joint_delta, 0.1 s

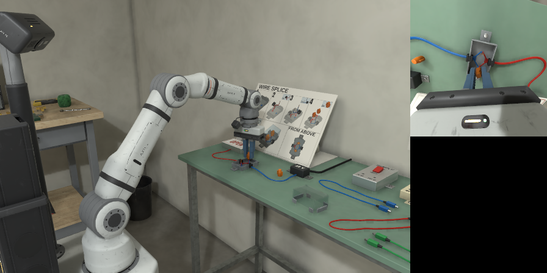R joints -5 33 76 0 71 -12, 672 51 42, 0 0 -100, -29 96 0, 14. Torso joints 288. Base. Camera -229 -873 534, 57 76 -31, 80 -61 -3

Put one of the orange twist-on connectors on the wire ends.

R501501498499500759497 B500500500
